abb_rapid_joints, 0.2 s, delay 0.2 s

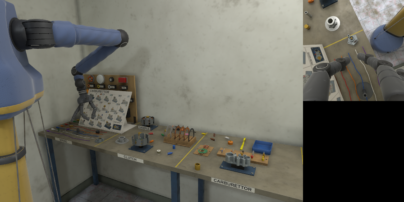R joints 92 43 -125 116 -75 -5 45, 538 -332 165, -22 -21 -95, -45 89 -9, 70, tips 0 -20 177, 15 19 178, -15 126 155. Torso joints 931. Base. Camera -1080 -690 632, 97 -7 -22, -8 -100 -4
MoveAbsJ [92.2,43.4,-124.9,116.5,-75.0,-5.2,45.4], vmax, fine, tool0;
g_MoveTo 70.4;
Set_thumb [0.0,-20.2,176.6];
Set_index [15.2,19.1,178.4];
Set_middle [-15.2,126.2,155.4];
Set_torso [931.0];
Set_base [0.0,0.0,0.0];

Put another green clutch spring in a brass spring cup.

MoveAbsJ [89.4,36.5,-121.3,109.6,-71.8,-2.3,55.4], vmax, fine, tool0;
g_MoveTo 70.2;
Set_thumb [0.0,-20.1,176.7];
Set_index [15.2,19.4,178.5];
Set_middle [-15.2,125.9,155.5];
Set_torso [929.9];
Set_base [0.1,0.0,0.0];
